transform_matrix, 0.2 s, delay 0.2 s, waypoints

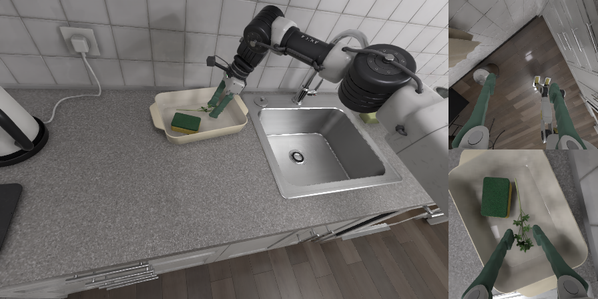R 766 -523 963, 26 22 -94, 64 -77 0, 44. L 501 437 1157, 0 0 -100, 0 -100 0, 124. Camera 502 -6 1484, 20 -58 -79, -83 -53 18
right matrix: 0.723 0.642 0.255 0.766 0.604 -0.766 0.219 -0.523 0.336 -0.004 -0.942 0.963; gripper: 0.044
left matrix: 1.000 0.001 0.001 0.501 0.001 -1.000 0.000 0.437 0.001 0.000 -1.000 1.157; gripper: 0.124

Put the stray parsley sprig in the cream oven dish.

right matrix: 0.722 0.642 0.259 0.767 0.605 -0.767 0.216 -0.522 0.337 0.000 -0.941 0.936; gripper: 0.060
left matrix: 1.000 0.001 0.000 0.501 0.001 -1.000 0.000 0.438 0.000 0.000 -1.000 1.157
